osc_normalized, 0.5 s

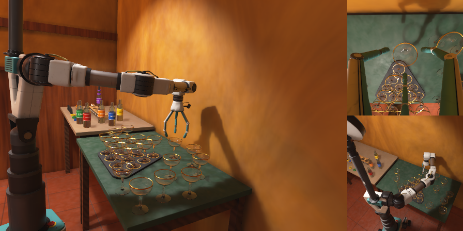R 700 -347 146, 0 0 -100, -73 -68 0, 104, tips 0 -58 199, 51 29 200, -50 29 200. Base. Camera -309 -1207 534, 74 65 -20, 67 -74 7

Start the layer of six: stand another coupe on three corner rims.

[-0.002, 0.002, -0.212, 0.002, 0.002, 0.014, -0.19, 0.000, 0.010, 0.000, -0.007, -0.003, 0.000, 0.000, 0.000, 0.000, 0.000, 0.000, 0.000]
